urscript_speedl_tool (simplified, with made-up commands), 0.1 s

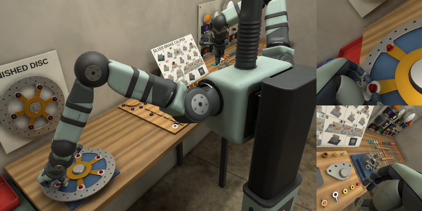R 282 439 1225, 0 100 0, 31 0 95, 23, tips 13 21 104, 20 58 105, 5 57 105, -9 34 55. L -404 626 598, 4 99 16, 98 -1 -20, 14, tips 13 -18 91, 15 -51 92, 5 -38 54, -8 -35 48. Base. Camera 1511, -4 49 87, 100 8 0

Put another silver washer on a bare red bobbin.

right: speedl(in_tool([0.000, 0.000, 0.000, 0.00, 0.00, 0.00]), a=5)
right: rq_move(181)
right: set_thumb([0.000, 0.000, 0.000])
right: set_index([0.000, 0.000, 0.000])
right: set_middle([0.000, 0.000, 0.000])
right: set_ring([0.000, 0.000, 0.000])
left: speedl(in_tool([0.000, 0.000, 0.000, -0.01, 0.51, 0.00]), a=5)
left: rq_move(255)
left: set_thumb([0.000, 0.000, 0.000])
left: set_index([0.000, 0.000, 0.000])
left: set_middle([0.000, 0.000, 0.000])
left: set_ring([0.000, 0.000, 0.000])
set_base([0.000, 0.000, 0.00])
